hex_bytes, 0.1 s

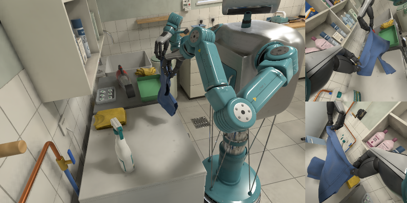R 10 341 979, -18 97 -18, -68 -26 -68, 0, tips 15 39 125, 21 51 126, 6 49 124. L 50 341 746, -16 98 12, 75 20 -63, 0, tips 14 -46 124, 24 -57 124, 3 -56 125. Base. Camera 1555, -6 53 84, 99 10 0

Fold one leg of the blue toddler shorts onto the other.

800800800800800800FFF800800800800800800800800800800800800800800800FFF800800800800800800800800800800800800
